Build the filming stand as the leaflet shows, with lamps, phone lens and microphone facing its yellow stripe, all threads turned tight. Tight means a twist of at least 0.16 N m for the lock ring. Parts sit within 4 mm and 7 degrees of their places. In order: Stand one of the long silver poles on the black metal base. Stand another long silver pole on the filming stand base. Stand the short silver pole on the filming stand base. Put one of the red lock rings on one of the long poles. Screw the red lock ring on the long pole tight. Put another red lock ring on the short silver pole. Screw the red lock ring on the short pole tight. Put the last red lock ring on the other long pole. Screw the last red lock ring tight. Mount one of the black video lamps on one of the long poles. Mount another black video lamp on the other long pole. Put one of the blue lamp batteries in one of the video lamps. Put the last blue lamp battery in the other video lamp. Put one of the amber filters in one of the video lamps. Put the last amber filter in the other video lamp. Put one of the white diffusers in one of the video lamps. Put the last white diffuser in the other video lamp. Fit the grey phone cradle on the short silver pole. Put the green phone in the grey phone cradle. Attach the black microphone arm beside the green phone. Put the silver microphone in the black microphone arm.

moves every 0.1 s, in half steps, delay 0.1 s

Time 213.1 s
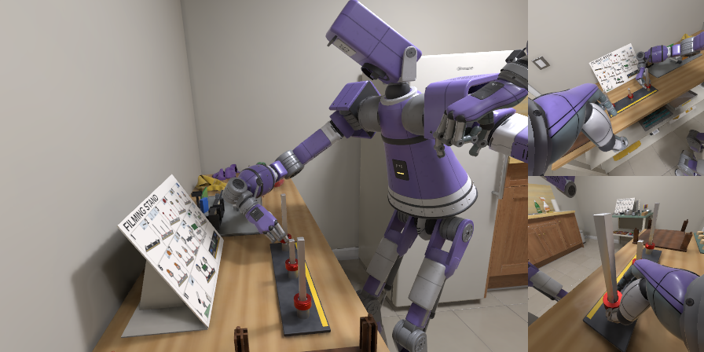C514 R510605463556581517530500405019t515523624i516572625m507544571r490540562e522561530 L596528393502597525600500494030t515484624i515422625m507457574r490460566e662542372

R498504510502580500500t502513497i502485497m500500497r500500497
R500504514500600500500t502512498i502487498m500500497r500501497
R504502514500604500500t501511498i501488498m500500497
R506502512500600500500i500489498m500500497r500501498
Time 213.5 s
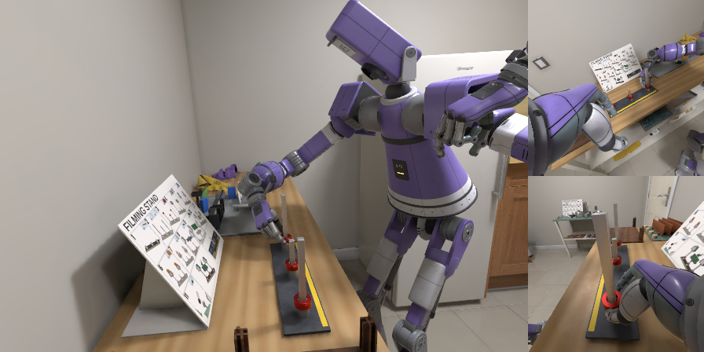C514 R509606464556581485473501404020t515523624i516572625m507544567r490541558e530564550 L596528393502597525600500494030t515484624i515422625m507457574r490460566e662542372

R508502508500592500500t501509498i500490498m500500497r500501498e575510580
R510502506498586500500t501508499i500492499m500501498e582532547
R512502502498584500500t501506499i501493499r500502499e599560515
R510502500498580500500i501494499r500501500e621588474
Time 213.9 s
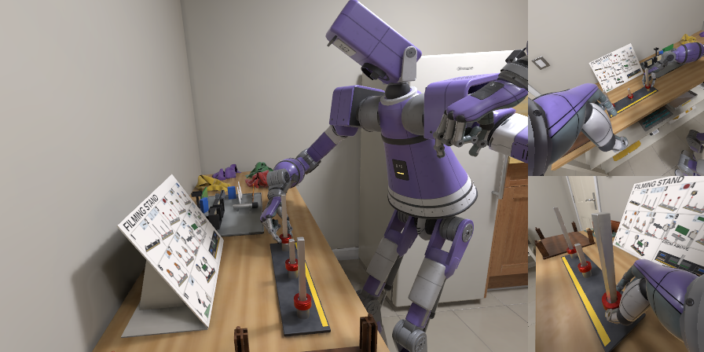C514 R510606465535581454419501441021t515522624i515572625m507544564r490542556e546566568 L596528393502597525600500494030t515484624i515422625m507457574r490460566e662542372

R510502500498588500500t502505499i501495499m500500501r500500501e646604433
R510504498500596502500i500496499m500500502r500499502
R510502498500600502500t502503500i500498500m500500501r500500501
R508502498500598500500t500501500i500499500m500500499r500501499e625552358
